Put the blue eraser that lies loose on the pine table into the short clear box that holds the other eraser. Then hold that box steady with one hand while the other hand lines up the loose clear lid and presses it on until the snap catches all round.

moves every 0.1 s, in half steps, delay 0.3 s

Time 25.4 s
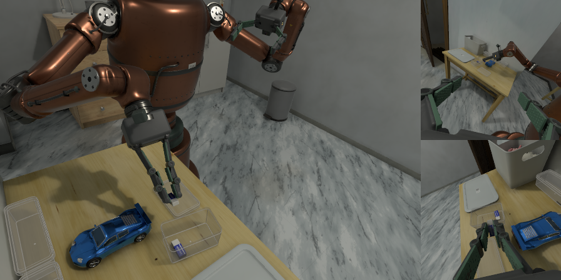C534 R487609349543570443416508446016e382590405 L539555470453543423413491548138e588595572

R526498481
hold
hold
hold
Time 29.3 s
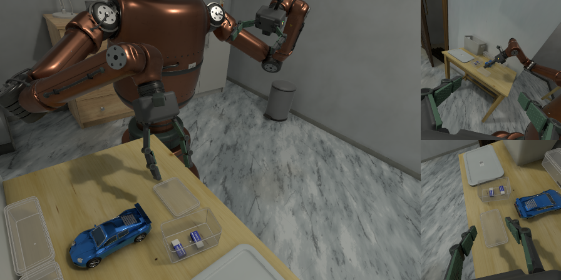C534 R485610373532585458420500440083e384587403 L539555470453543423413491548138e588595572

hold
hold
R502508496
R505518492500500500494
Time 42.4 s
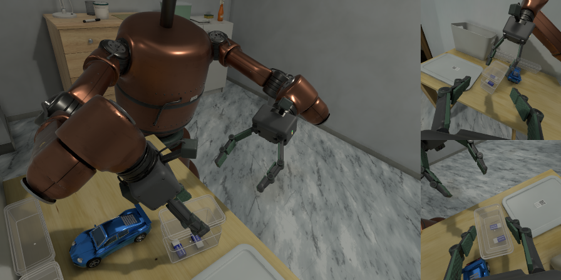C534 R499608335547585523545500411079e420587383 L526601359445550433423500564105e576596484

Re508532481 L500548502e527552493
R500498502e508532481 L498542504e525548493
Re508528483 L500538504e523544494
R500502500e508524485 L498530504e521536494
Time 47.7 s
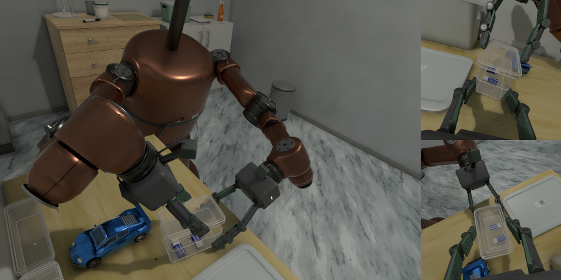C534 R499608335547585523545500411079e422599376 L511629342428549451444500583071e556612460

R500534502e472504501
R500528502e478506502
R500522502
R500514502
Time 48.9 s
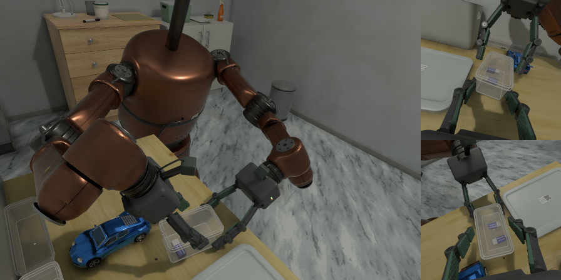C534 R500617335547585523544500410094e417602376 L511630342428549451443500582071e557612460

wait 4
R500496502
hold
hold
R500476504e498480500
R502458504e500464500
R502458504
R502472504
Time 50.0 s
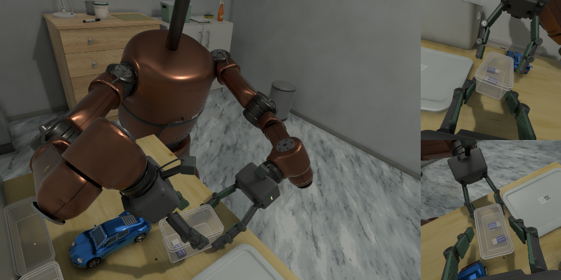C534 R499616335547585523544500410093e417602376 L511630342428549451444500583071e557612460

hold
hold
hold
R500498502498500500460
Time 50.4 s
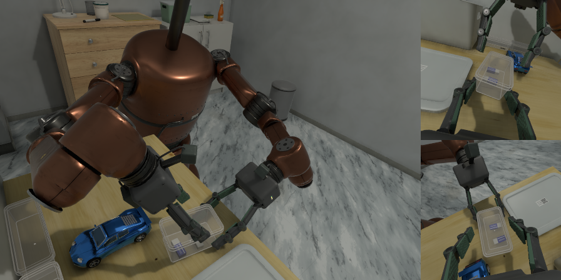C534 R500611336547585523544500410093e417597376 L511629342428549451443500583071e557612460

R500498502500500500460
R500500502500500500460
R500498502500500500460
R500498502500500500460
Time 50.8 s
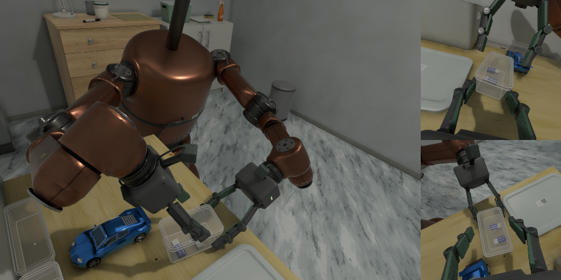C534 R500611336547585523544500410093e417597376 L511630342428549451444500583071e557612460

hold
hold
hold
hold
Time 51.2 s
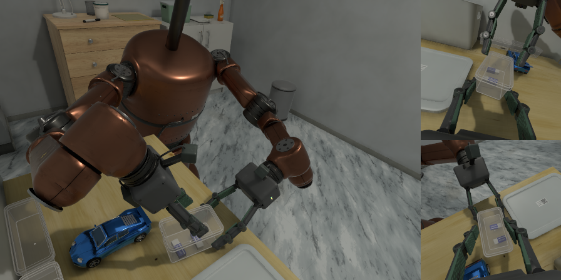C534 R500611336547585523544500410064e417597376 L511630342428549451444500583071e557612460

hold
R500504502
R500514502
R500524502
R500530500
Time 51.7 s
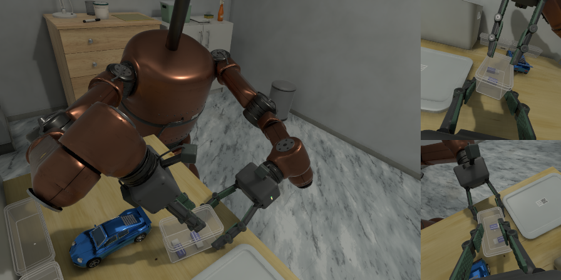C534 R500611336547585523544500410042e417597376 L511630342428549451443500583071e557612460

R500532500
R500538500
R500544500
R500542500500500504500
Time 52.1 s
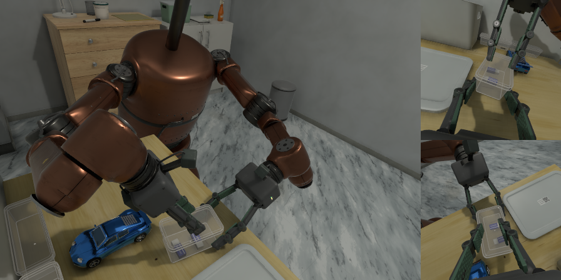C534 R500614336547585523544500410042e416599376 L511630342428549451443500582071e557612460

R500532498
R500516498
R500502498
R500490498
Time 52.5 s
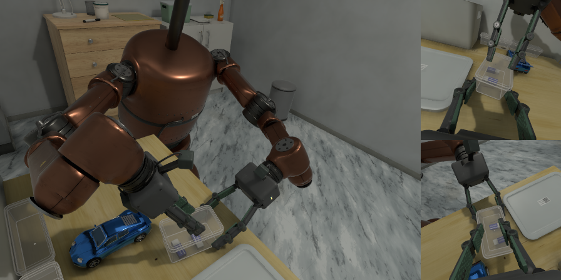C534 R499614336549584523544499410043e414600376 L511630342429550451443500582071e556612460

R500484500
hold
R500488502498500500540
R500494502500500500540
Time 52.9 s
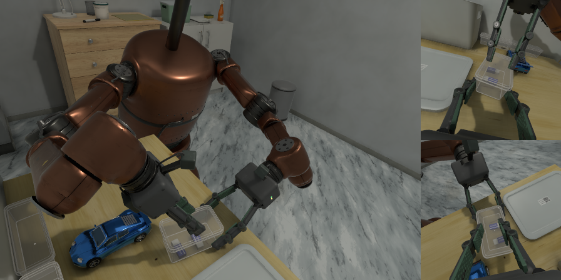C534 R500614336547585523545500410042e416599376 L511630342428549451443500582071e557612460

R500498500500500500540
R500498502500500500540
R500498502500500500537
hold
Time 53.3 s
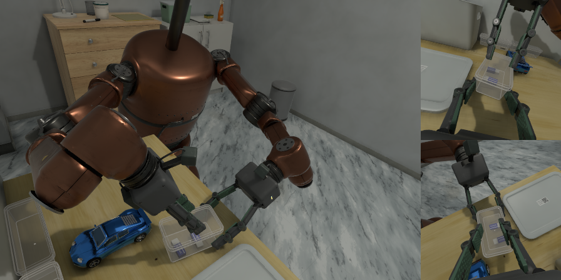C534 R499612336547586523544500410048e416598376 L511629342428549451444500583071e557612460

hold
hold
hold
hold
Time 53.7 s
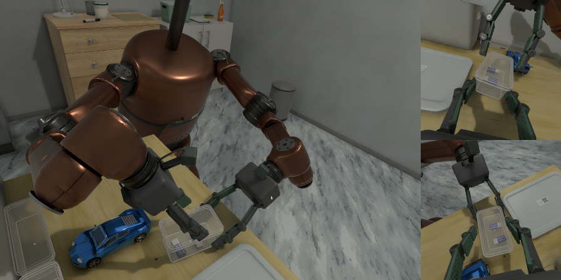C534 R499612336547585523544500410083e416597376 L511629342428549451444500583071e557612460

R500506502
R500522500
R498528500
hold
hold
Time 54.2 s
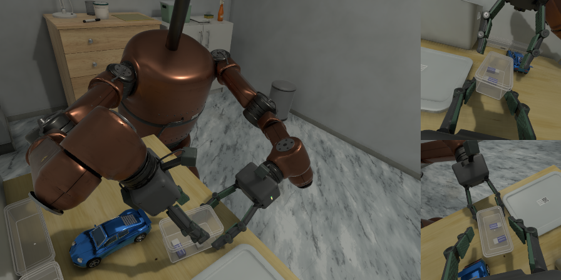C534 R499612336547585523544500410093e416598376 L511629342428549451443500583071e557612460

hold
hold
R500500502500500500483
hold
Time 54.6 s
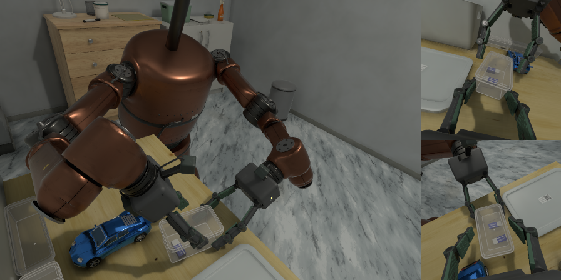C534 R499616336547585523544500410093e415600376 L511630342428549451443500583071e557612460

hold
hold
hold
hold
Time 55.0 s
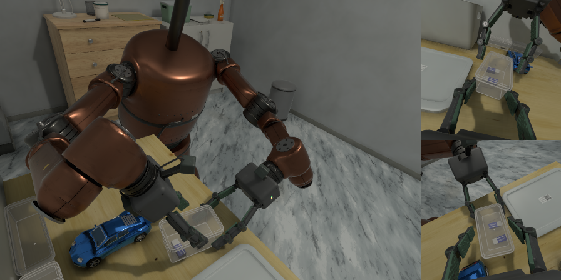C534 R499616336547585523544500410087e415600376 L511630342428549451444500583071e557612460

R500498504500500500496
hold
hold
R500494502
R500492502
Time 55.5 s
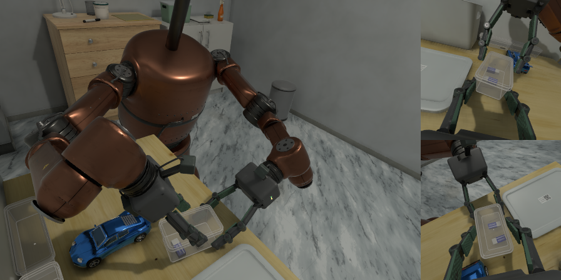C534 R499616336547585523544500410079e415600376 L511630342428549451444500583071e557612460

hold
R502492504
hold
hold
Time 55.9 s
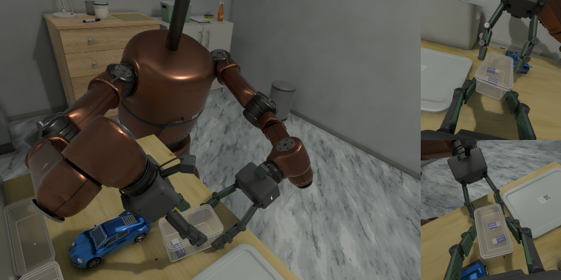C534 R499616335547586523544500410079e415599376 L511629342428549451444500583071e557612460

R500494502
hold
hold
R500500502
R500506504500498500530 L500502500500500498518
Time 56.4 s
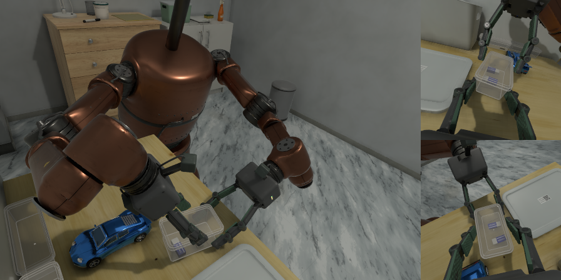C534 R499616336546586522544499410079e415599376 L511629342428549451444500583071e557612460

hold
hold
hold
R500500500
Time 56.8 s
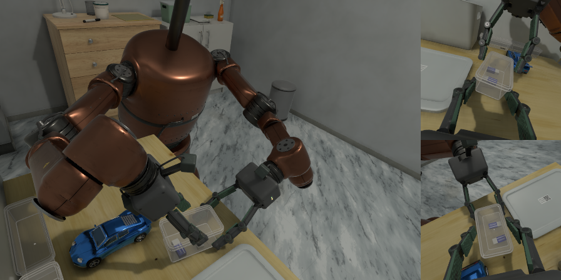C534 R499616336547586523545499411083e415599376 L511630342428549451444500583075e557612460

hold
L502498502
R500492502 L507494507
R498480502 L515490514
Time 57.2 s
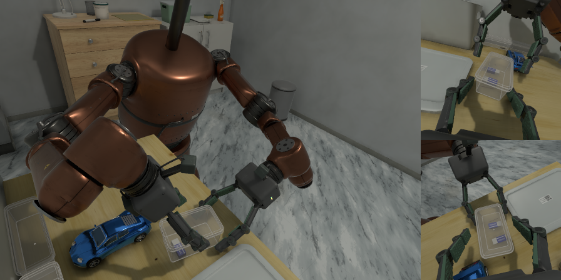C534 R499617336546586523545500411110e415600376 L511630342428549451444500583089e556612460

R493464505 L530482523
R485448510500500500514 L543474535500500500503
R474434517e479464504 L553460548
R461426524500500500527e465456506 L558450561500500500523
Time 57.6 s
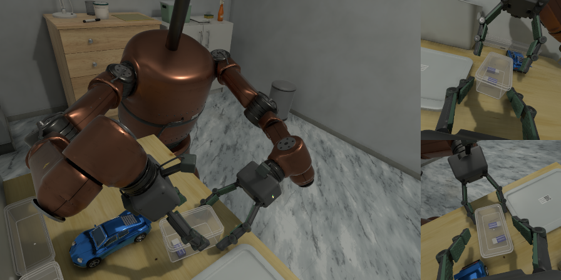C534 R499615336546586523545500411110e415599376 L512629343428549451444500583089e558612461

R453426529e453450509 L557442568
R451430529500500500516e453454511 L551444572500500502534
R459444526e459466512 L540452563
R470460519e471474509 L527466547
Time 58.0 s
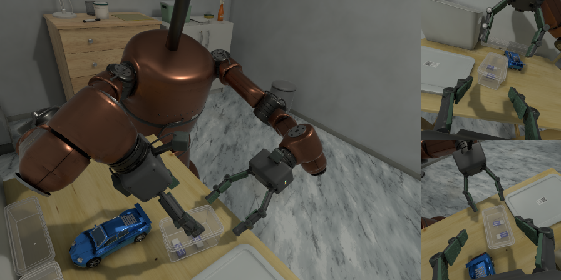C534 R495605338546586523545500411126e413594376 L521623350429550451443500582099e567612466

R483478512 L515480528
hold
hold
L500498502
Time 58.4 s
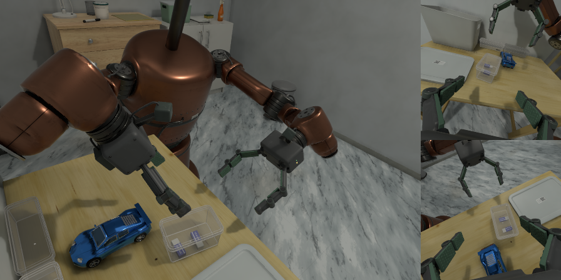C534 R488596342547586522545499411138e406587378 L527615360428549450443500582130e578613474

hold
hold
hold
hold
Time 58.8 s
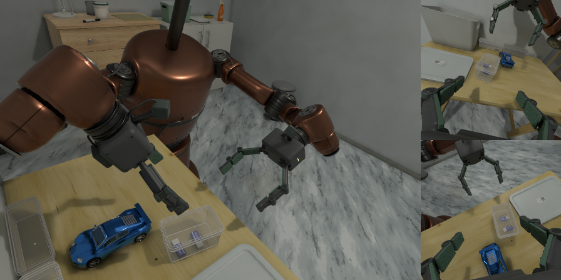C534 R488595342546586523545500411138e405586378 L528615361428549451443500582130e579612475

hold
hold
hold
hold
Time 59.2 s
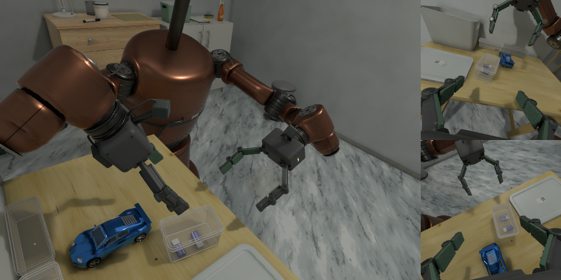C534 R488595343546586523545500411138e405586378 L528615361428549451443500582130e579612475

hold
hold
hold
hold
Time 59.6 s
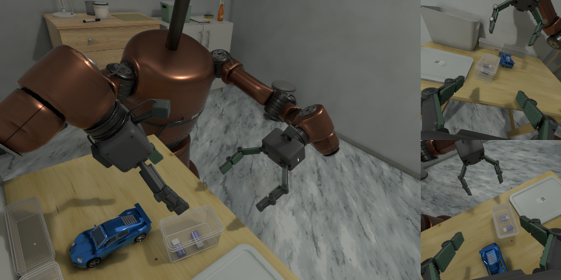C534 R488595343546586523545500411138e405586378 L528615361428549451443500582130e579612475

done
